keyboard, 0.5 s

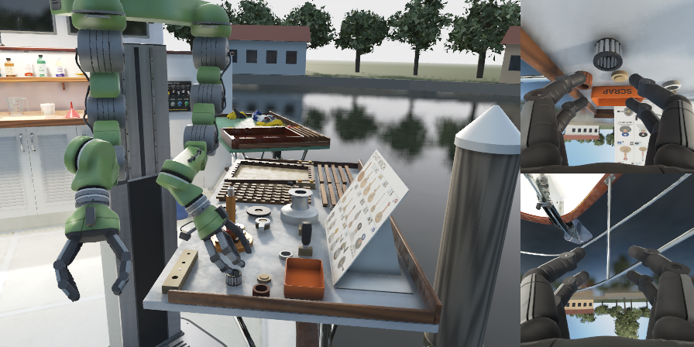R -278 398 624, 19 79 -59, 95 0 31, 54, tips 18 -35 146, 18 35 147, -18 35 147, -18 -35 147. L -43 483 903, 61 79 -12, 20 0 98, 54, tips 18 35 147, 18 -35 147, -18 -35 146, -18 34 146. Base. Camera 549, 1 28 96, 100 -2 0

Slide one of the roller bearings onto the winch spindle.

L> f24 i1 x8 thumb 0 -2 0 index 0 3 -1 middle 0 3 0 ring 0 -3 0
